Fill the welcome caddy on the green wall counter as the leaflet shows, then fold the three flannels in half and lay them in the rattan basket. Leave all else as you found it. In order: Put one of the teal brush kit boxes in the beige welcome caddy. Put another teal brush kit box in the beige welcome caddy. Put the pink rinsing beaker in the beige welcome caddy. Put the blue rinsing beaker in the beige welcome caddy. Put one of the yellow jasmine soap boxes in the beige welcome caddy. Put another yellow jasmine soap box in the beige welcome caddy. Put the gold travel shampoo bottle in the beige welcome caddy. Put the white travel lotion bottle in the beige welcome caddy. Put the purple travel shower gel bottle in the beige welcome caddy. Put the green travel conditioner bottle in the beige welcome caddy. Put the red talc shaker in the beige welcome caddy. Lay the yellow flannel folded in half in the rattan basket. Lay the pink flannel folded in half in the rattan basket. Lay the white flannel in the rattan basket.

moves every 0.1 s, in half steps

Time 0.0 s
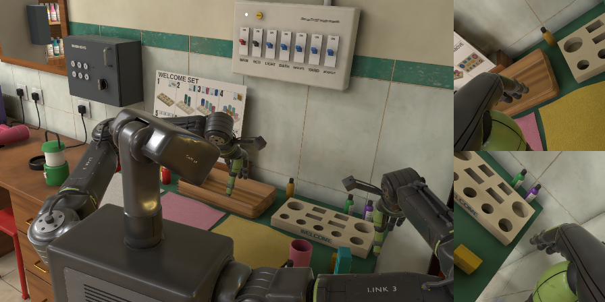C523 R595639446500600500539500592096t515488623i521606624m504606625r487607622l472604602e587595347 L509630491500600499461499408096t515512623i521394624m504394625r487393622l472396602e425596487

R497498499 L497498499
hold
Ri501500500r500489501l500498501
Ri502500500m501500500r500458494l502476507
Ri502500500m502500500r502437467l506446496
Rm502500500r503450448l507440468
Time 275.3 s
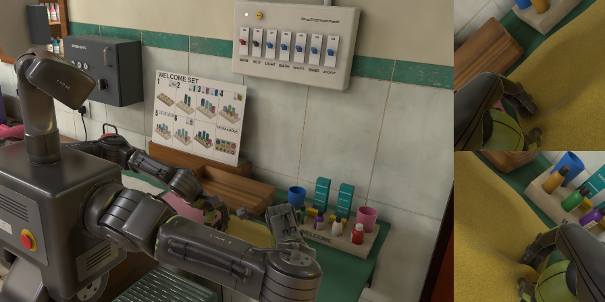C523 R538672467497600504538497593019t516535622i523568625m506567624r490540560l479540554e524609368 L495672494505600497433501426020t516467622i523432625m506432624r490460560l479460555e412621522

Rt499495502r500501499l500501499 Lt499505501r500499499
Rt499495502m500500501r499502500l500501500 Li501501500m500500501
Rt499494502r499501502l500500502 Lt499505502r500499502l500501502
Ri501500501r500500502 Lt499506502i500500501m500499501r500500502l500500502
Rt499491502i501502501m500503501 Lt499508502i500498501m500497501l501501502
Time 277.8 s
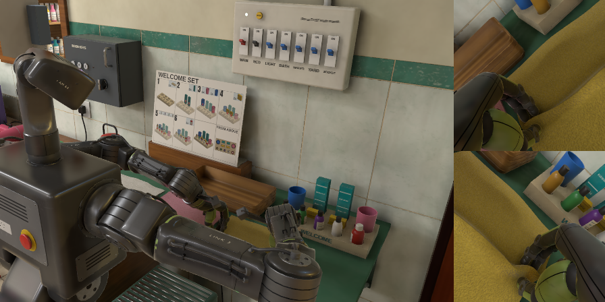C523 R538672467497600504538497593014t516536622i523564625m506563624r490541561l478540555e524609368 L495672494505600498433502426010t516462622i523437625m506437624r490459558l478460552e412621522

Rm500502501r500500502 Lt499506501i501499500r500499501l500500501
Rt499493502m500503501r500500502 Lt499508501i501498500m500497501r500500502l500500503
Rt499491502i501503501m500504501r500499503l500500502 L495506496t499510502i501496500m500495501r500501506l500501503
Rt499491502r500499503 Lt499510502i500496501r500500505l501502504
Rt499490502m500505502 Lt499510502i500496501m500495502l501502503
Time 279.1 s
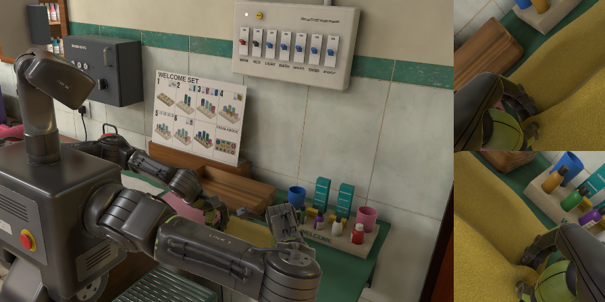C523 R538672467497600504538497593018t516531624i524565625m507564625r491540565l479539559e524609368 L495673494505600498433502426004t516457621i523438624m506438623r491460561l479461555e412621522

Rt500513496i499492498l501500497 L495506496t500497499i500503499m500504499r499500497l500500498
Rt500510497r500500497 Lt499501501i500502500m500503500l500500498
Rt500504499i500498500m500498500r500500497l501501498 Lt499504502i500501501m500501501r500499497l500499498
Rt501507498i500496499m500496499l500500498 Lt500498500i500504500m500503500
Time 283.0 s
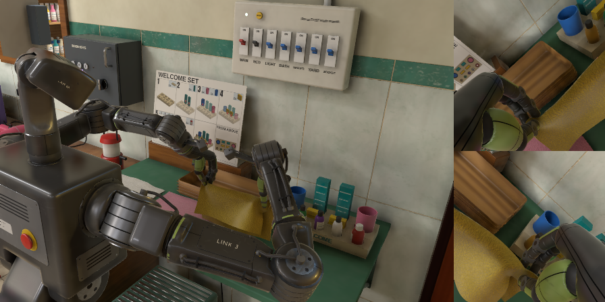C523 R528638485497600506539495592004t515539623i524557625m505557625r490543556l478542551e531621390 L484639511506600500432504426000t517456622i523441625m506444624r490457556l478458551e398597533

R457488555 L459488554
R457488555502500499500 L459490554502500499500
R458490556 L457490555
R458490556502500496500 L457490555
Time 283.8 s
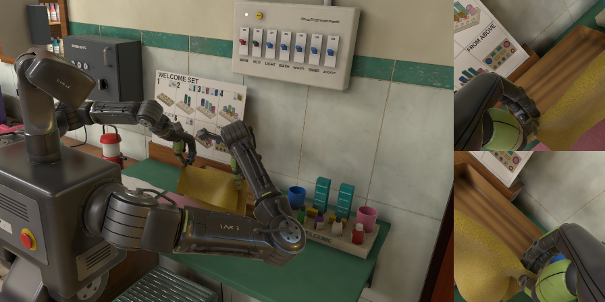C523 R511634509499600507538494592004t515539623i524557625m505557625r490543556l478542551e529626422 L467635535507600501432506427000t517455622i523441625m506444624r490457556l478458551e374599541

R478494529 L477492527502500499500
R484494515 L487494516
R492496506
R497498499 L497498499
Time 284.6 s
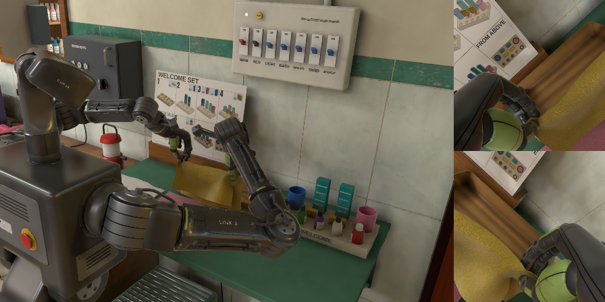C523 R508634513499600508539493592004t515539623i524557625m505557625r490543556l478542551e528626427 L464634539508600502432507427000t517455622i523441625m506444624r490457556l478458551e370599542

L498498497
hold
L499498498
hold
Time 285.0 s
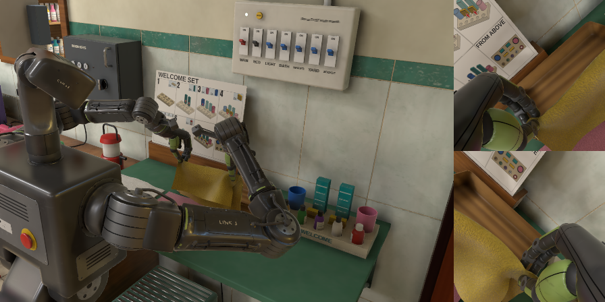C523 R508634513499600508538493592004t515539623i524557625m505557625r490543556l478542551e528626427 L465634539508600502432507427000t517455622i523441625m506444624r490457556l478458551e370599542

hold
hold
hold
hold
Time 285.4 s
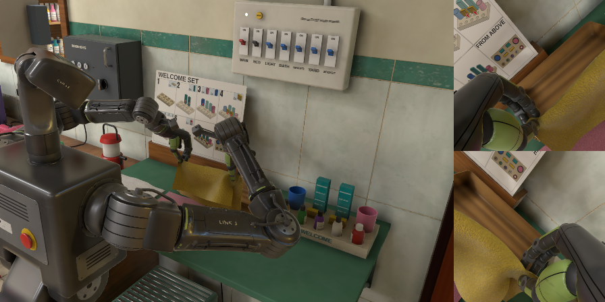C523 R508634513499600508538493592004t515539623i524557625m505557625r490543556l478542551e528626427 L465634539508600502432507427000t517455622i523441625m506444624r490457556l478458551e370599542

hold
hold
hold
hold
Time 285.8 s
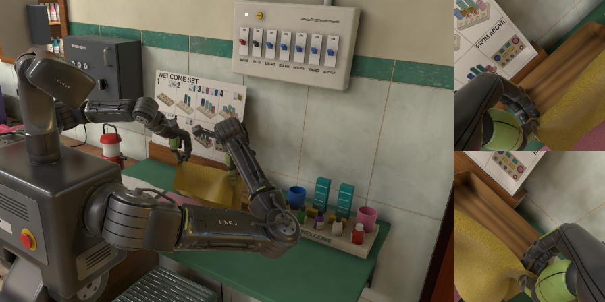C523 R508634513499600508538493592004t515539623i524557625m505557625r490543556l478542551e528626427 L465634539508600502432507427000t517455622i523441625m506444624r490457556l478458551e370599542

hold
R498504497 L496506498
R498512497502498499500 L495514496
R497522495 L495522496502500499500
R497528495504500499500 L496528501503500498500
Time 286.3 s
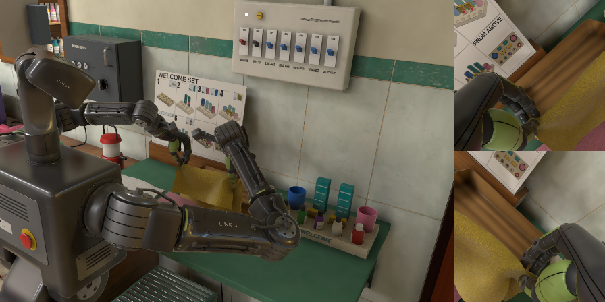C523 R508637513500600509538492592004t515539623i524557625m505557625r490543556l478542551e528628425 L464637539508600503432507427000t517455622i523441625m506444624r490457556l478458551e370601542

R502526506506500498500 L500528507503500498500
R508522516 L507522517505498497500
R516514528505500497500 L515516531505500497500
R523508538507500496500 L523510538505500497500
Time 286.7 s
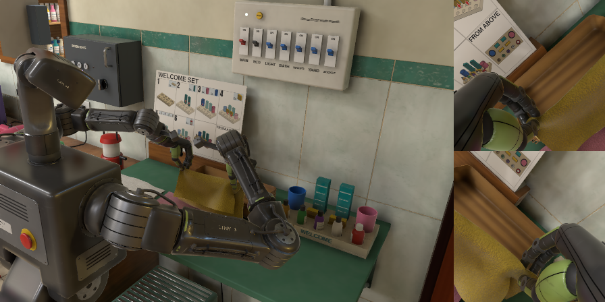C523 R510642516501599512537488592004t515539623i524557625m505558625r490543556l478542551e527631424 L466643543510599506433511427000t517455622i523441625m506444624r490457556l478458551e370605542

R525506541507500496500 L525506541507500496500
R525506541507500496500 L525506541508500494500e513504498
R523508538508500494500 L523508538508500494500
R520512534510500493500 L520510534508500494500
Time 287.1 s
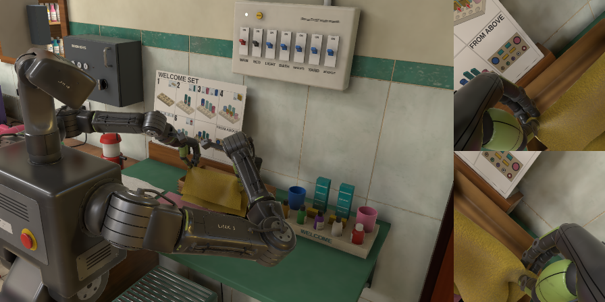C523 R516644526504598517537483591004t515539623i524557625m505558625r490543556l478542551e526632428 L472645552513599511433517428000t517455622i523441625m506444624r490457556l478458551e372606542

R519516533510500493500 L519516533508500494500
R518516531508500494500i497486495 L518516531508500494500
R517518529508500494500 L517518529508500494500
R516520528508500494500 L516520528509500492500
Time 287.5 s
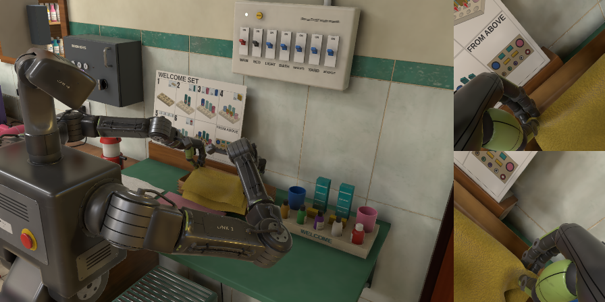C523 R520648533508597523536476590004t515539623i523558626m505558625r490543556l478542551e524635430 L477649560517597516434523429000t517455622i523441625m506444624r490457556l478458551e375610541

R514522524508500494500e495508503 L514524524507500493500
R512522521508500494500 L512524521507500496500
R513524520508502497500 L510524519508500494500
R510528519508500497500 L510526519508500494500
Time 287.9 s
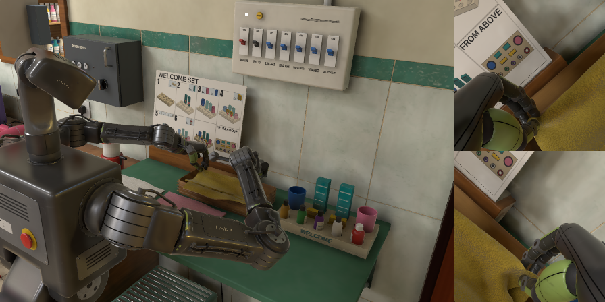C523 R524654539511595528535470589004t515539623i523558626m505558625r490543556l478542551e523637431 L480655565521595522435530430000t517455622i523441625m506444624r490457556l478458551e376614541

R509526518507500496500 L510526519507498496500
R508524516507500496500 L509526518505498497500e514512496
R507524514505500497500 L509524513505500497500
R508524512503500498500 L507522510
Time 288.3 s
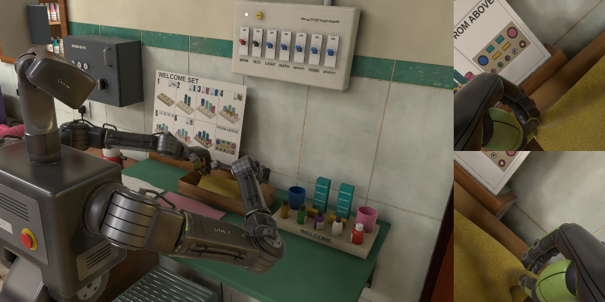C523 R526660543514594532534465587004t515540623i523558626m505558625r490543556l478542551e521640431 L483661569523594526436534431000t517455622i523441625m506444624r490457556l478458551e379617540

R507522510503500498500 L505524511503500498500
R507522510 L505524511
R504520509503500498500 L504520509
R503518508 L503518508502500499500
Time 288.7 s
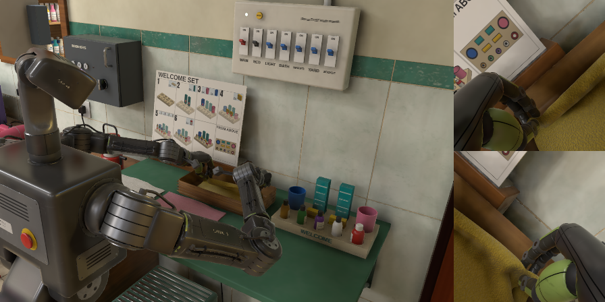C523 R528665545515593534534463587004t515540623i523558626m505558625r490543556l478542551e519643432 L485666572524593527436536432000t517455622i523441625m506444624r490457556l478458551e380621539

R502514506502502499500 L503512505503500498500
R501508504 L499508503
R498502501502500499500 L498504501
R499498498
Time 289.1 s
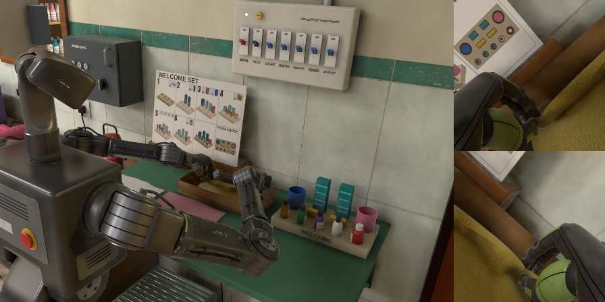C523 R529668547515592535534462586004t515540623i523558626m505558625r490543556l478542551e518644433 L485669573524593528437537432000t517455622i523441625m506444624r490457556l478458551e381623538

hold
hold
R501496502 L499496503
R502494506 L502494506
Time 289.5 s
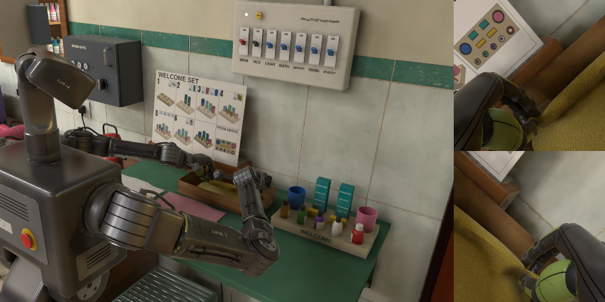C523 R529668547515592535534462586004t515540623i523558626m505558625r490543556l478542551e518644433 L486668574524593528437537432000t517455622i523441625m506444624r490457556l478458551e381623538

R503492508 L503492508
R502492506m501487493 L502492506t502481491
Rt502516494i499491496m501492495r500499502l500499501 L501494502t501489495i499508497m500505497r500501502l500501501
R498496501500500500500t501500499i500501498m501502498r500499503l501499502 Lt499506500i500499499m500496500r501503504l501502506
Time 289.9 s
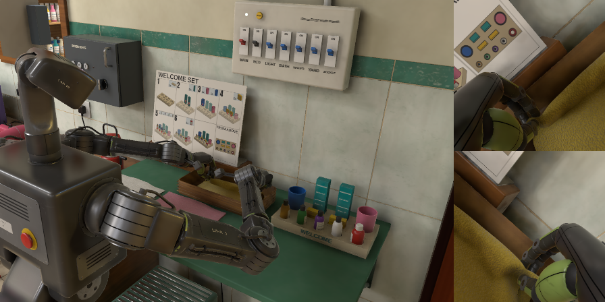C523 R530667548515592535534462586004t516540623i524558626m506558625r490542557l478541552e518643434 L486668575524593528437537432000t517456622i523441625m506444624r490458557l478459551e382622538

Rt500488502i500509500m500509500r500498508l501498507 Lt498517502i501492500m501489501r500502508l501502505
Rt499485502i500509500m500509500r500499505 Lt498519503i500491501m501488502r500501507
Rt499486502i500508501m500507501 Lt499515503l500500502
Rt500495500i500502500m500502500r500500502l500499502 Lt500506501i500498500m500498500r500500502
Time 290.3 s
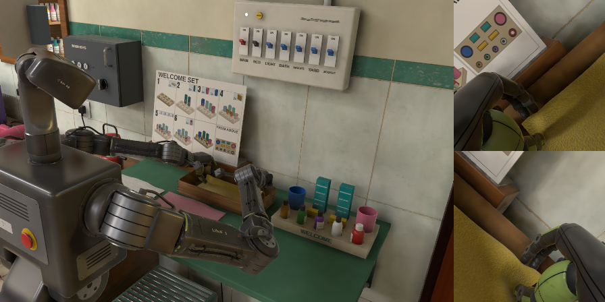C523 R530667548515592535534462586028t515525625i524568626m506568625r490541563l479540558e518643434 L487668575524593528437537432027t515474625i523432626m507432625r490460565l478461557e382622538

Rl500500501 Lt500501500l500500502
R499496498t500501500r500500502l500500501 Lt500499500r500500501
R499492498r500500502 L498492501l500500502
R499486498 L498486501
R499478498 L500478500l501500501
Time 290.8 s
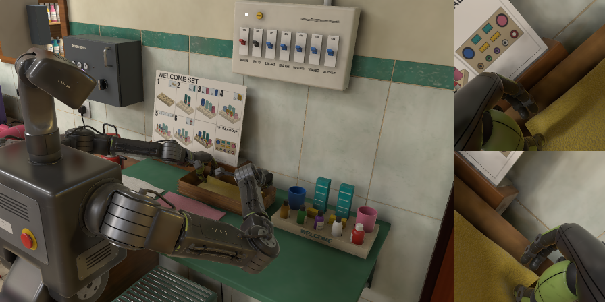C523 R530666548515592535534462586027t515526625i523568625m506568625r490541566l479539559e518643435 L487666575524593528437537432026t515474625i524433625m506433625r490460566l478461559e382621538

R499470498 L499470498
R496464498 L498462497
R495460496 L494458494e496476505
R493458493 L493460493e496474505
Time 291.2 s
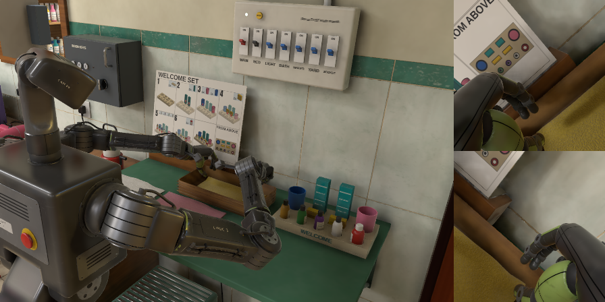C523 R530659548515592535534462586027t515526625i523568625m506568625r490541566l479539559e519640435 L486659574524593528437537432026t515474625i524433625m506433625r490460566l479461559e381618539

R492460491 L492462491e493476504
R492466491 L493466490
R494474492 L492474491
R496486493 L496484493
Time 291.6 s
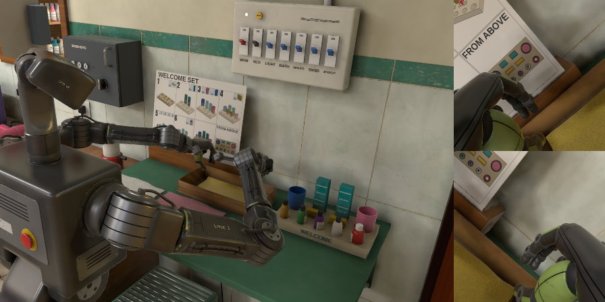C523 R529652546515592535534462586027t515526625i523568625m506568625r490541566l479539559e521638435 L485653573524593528437537432026t515474625i524433625m506433625r490460566l479461559e380613540

R498494497
hold
hold
R489496491498500501500t500494500i500506500m500506500 L489498491498500501500t500506500i500494500m500494500
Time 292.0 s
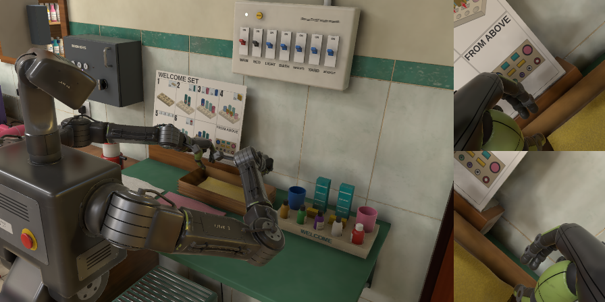C523 R528651546515593535534462586027t515526625i523568625m506568625r490541566l479539559e521637435 L485652572524593528437537432026t515474625i524432625m506432625r490460566l479461559e380613540

R478496481497502502500t500488500i500512500m500512500 L478496481496498501500t500512500i500488500m500488500
R466494470493502504500e507496488 L464494471494498502500
R456494462492502506500 L456496462491498504500
R449494455490504507500 L449494455489496505500
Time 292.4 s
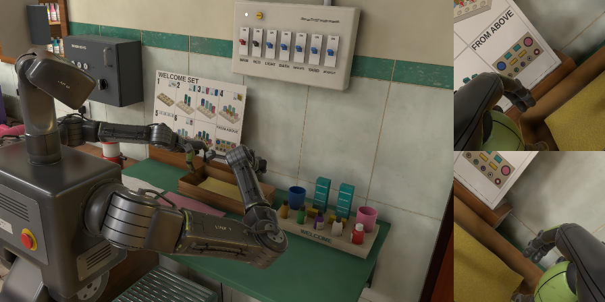C523 R521651539513595530537467587050t515515625i523579625m506579625r490541566l479539559e522637432 L477652565522595523437532429049t515485625i524421625m506421625r490460566l479461559e374613541

R444496448488504508500 L444494451488496508500
R443494447488504508500 L441494448488496508500e463484505
R443494447488504508500 L441494448487496506500
R441496448488504508500 L442498449487496506500
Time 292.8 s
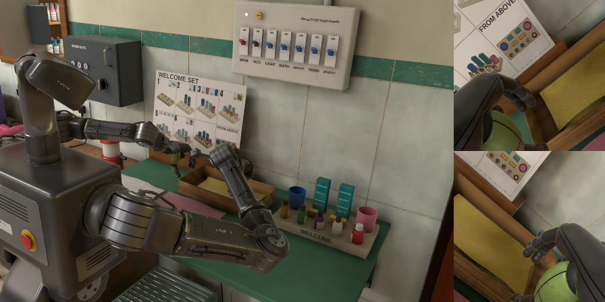C523 R508650527508597522541477588051t515514625i523579625m506580625r490541566l479539559e523638429 L464651554517597516438523425050t515485625i524421625m506421625r490460566l479461559e365611542

R442498449488504508500 L444500448487496506500
R444508448488502508500e500502493 L445510450488498508500
R447518449488500508500e501502490 L448520450488500508500
R450526449490500507500 L451526451488500508500
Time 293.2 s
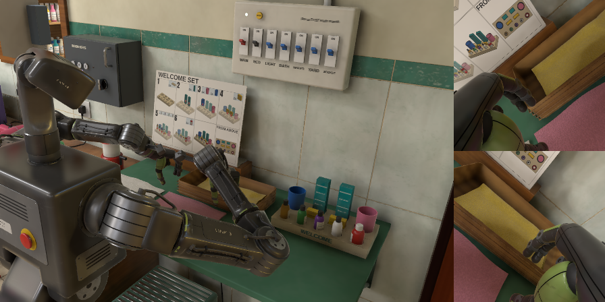C523 R497653516503599515544486589051t515514625i523579625m506580625r490541566l479539559e523639428 L453654543512599508438514423050t515485625i524421625m506421625r490460566l479461559e358611542

R450532449490500507500 L454532452488500508500
R451532451488500508500 L455532453490500507500
R456532455490500507500 L457532457490500507500
R462534465492500506500 L464534467492500506500e479508497
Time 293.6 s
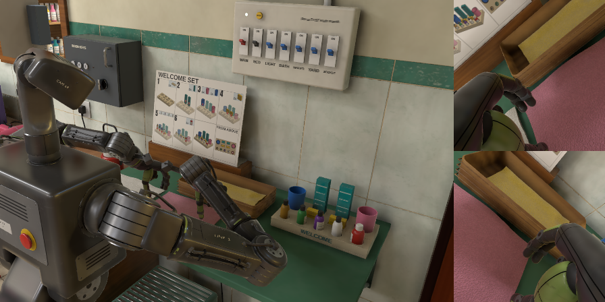C523 R486661505498600508544494589051t515514625i523579625m506580625r490541566l479539559e522643425 L443661533508600500438505422050t515485625i524421625m506421625r490460566l479461559e352614542

R473536474492500503500 L473534477495500503500
R483534485 L483534485497500502500
R488528493497500502500 L490530492497500502500
R492522496 L493522497
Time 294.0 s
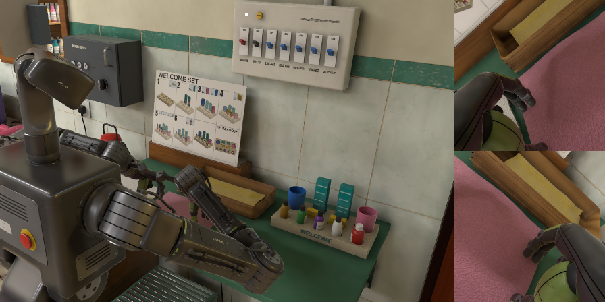C523 R483668503496600504545498590051t515514625i523579625m506580625r490541566l479539559e520647423 L440668531506600498438502422050t515485625i524421625m506421625r490460566l479461559e349617541

R495516496 L495516496498500501500
hold
R499500498 L499500498
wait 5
R501498497
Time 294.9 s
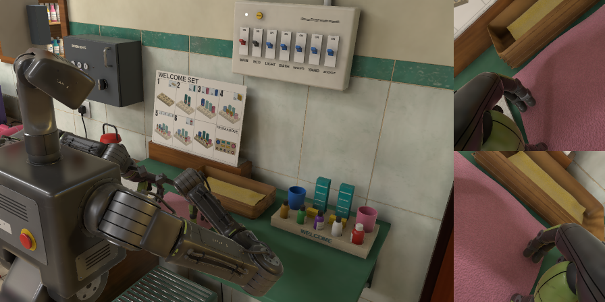C523 R483670502496600504545498590051t515514625i523579625m506580625r490541566l479539559e520648422 L439670530506600497438501422050t515485625i524421625m506421625r490460566l479461559e349618541

hold
hold
hold
R499502498 L499502498
R499508498 L499508498
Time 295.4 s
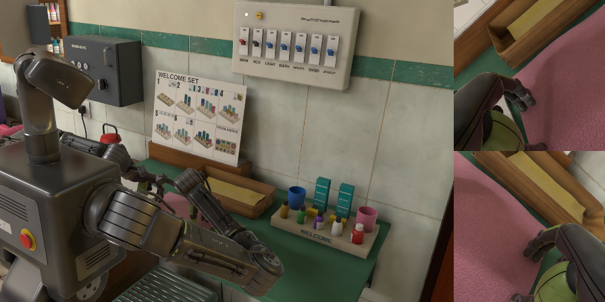C523 R483670502496600504544498590051t515514625i523579625m506580625r490541566l479539559e520648422 L439671530506600497438501422050t515485625i524421625m506421625r490460566l479461559e349618541

R499510498 L499510498
R499510498 L499510498
R499508498 L499508498
L499508498
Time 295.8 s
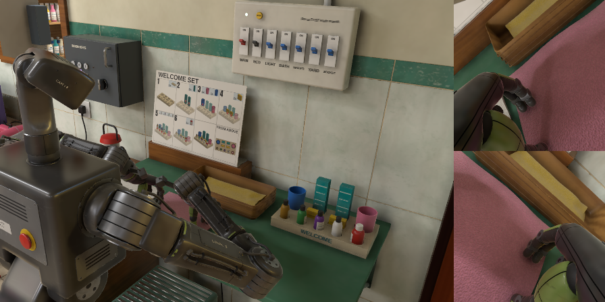C523 R483672502496600504545498589051t515514625i523579625m506579625r490541566l479539559e519649421 L439672530506600497438501422050t515486624i524421625m506421625r490460566l479461559e349619541

Lm500500501
L499506498t501501500
hold
Rm500500501
hold
Lt501500500m500499500
hold
R499506498498500501500m500501500 Li500499500
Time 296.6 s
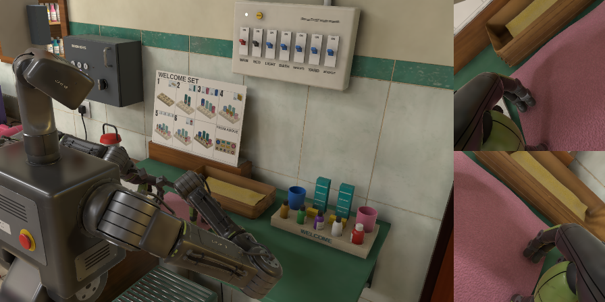C523 R483672502496600504545498589051t515514624i523579625m506579626r490541566l479539559e519649421 L439672530506600497438501422050t515486624i524421625m506421625r490460566l479461559e349620541

R499506498497498502500t501500500 L499504498498500501500i500499501m500498501
R499504498t501504500i500498500m500498500 Lt501495500i500502500m500501500
R499504498498500501500t501511499i500495500m500494499r500500498l500500498 Lt501487499i500506500m500506499r500500498l500500498
Rt501518497i500492499m500491498r500500497 Lt501479497i499510499m500510498r500500497
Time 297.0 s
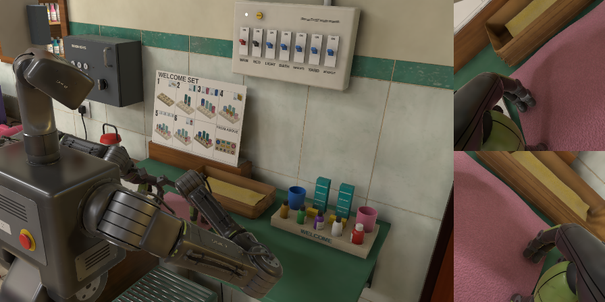C523 R483672502495600503544500590049t515515624i523578625m506579625r490541566l478539559e519648422 L439672530505600497438501422048t515485624i524422625m506421625r490460566l479461559e349619541

Rt501519497i499492499m500490498l501500497 Lt501479496i499510498r500500497l501500497
Rt501518496i499491498m500489498r500500497 Lt501482496i499510498m500510498r500500497
Rt500508499m500494500r500500497l501501498 L498504497t500493499i500507499m500506500r500500497l501499498
R498504497t500501500i500496500l501501498 L498504497t499501501i500503500m500503500r500500497l500500498
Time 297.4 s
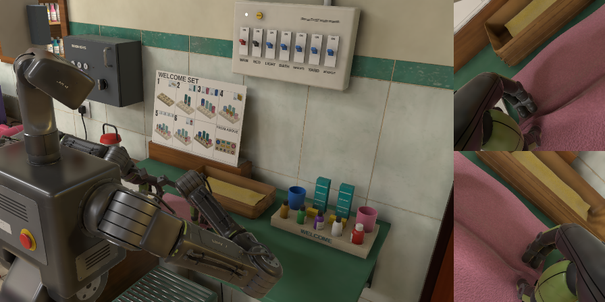C523 R483672503495600502544500590020t516534621i523569624m506568623r490540562l479540556e519649422 L440673531506600497438501422016t516464621i523432624m506432623r490460562l479460556e349620541

Rt499496502r500500497l500500498 Lt499506502m500501501r500500497l500500498
Rt499496502m500499501l500500498 L497506495t499506502i500501501l500500498
R498504497t499495502r499501498 Lt499506502m500500501r500499498
Rt499495501i501500500r499501500 Lt499505502i500500501r500499500
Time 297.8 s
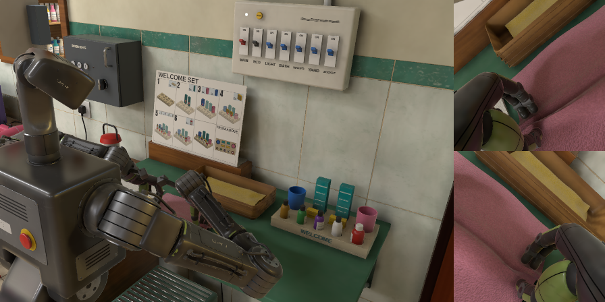C523 R483672503495600503544500590021t516533623i523568625m506568624r490541559l479540553e519649422 L440672531506600497438501421020t516468623i523433625m506433624r490460559l479460553e349620541

Rt499492502i501502501m500502501r500500502l500500502 Lt499508501i500497500m500497501r500500502l500500502
Rt499489502i501505501m500505501r500499506l500499505 L497506495t499511501i501495500m500495501r499499505l500501505
Rt499488502i500505501m500506501l500499505 Li501494500m500494501r500500505l500501505
Rt500488501i500505500m500506501r500500504l500499504 L498504497t500511502i501494501m500494502r500500504
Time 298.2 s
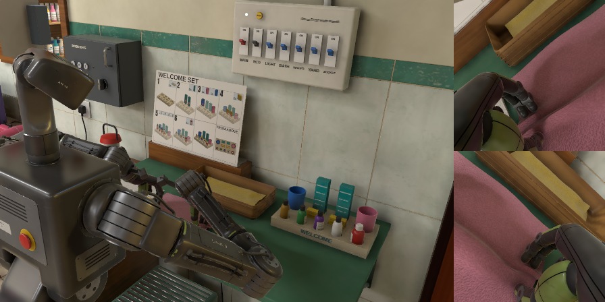C523 R483672503495600503544500590029t515527624i524570625m506570624r490540564l478539558e519649422 L440673530506600497438501421028t515473623i524429625m506431624r490459564l478461558e349620541

Rt500489500i500505500m500506501r500500502 Lt500511502m500493502l500500502
Rt500489500i500505500m500506501 L499506498t500511502i500496501m500493502r500500502
Rt500490501m500507502 Lt500511502m500493502
Rt500502500i500501500m500501501 L498506497t500509502i500499501m500496502
R499506498t501512499i500496500m500497500r500501498l501501499
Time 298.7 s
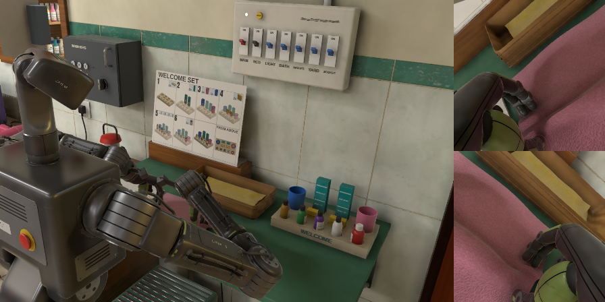C523 R483672503495600503544500590037t515520624i523573625m506571624r490540566l478539559e519649422 L440672531506600497438501422034t515476624i524427626m506428625r490460566l478461559e349620541

Rt501521496i499491499m500492499r500500497l501500497 L498506497t500509501
Rt502527493i499488498m500490497r500500497l501500497 Li500500499
R499504498t502524492i499488497m499489496r500500497l501500497 Lt500499500i500504499m500500501
Rt501509497i500492498m499493498r500500497 L497504495t500493499i500506499m500502500r500500498l501500499
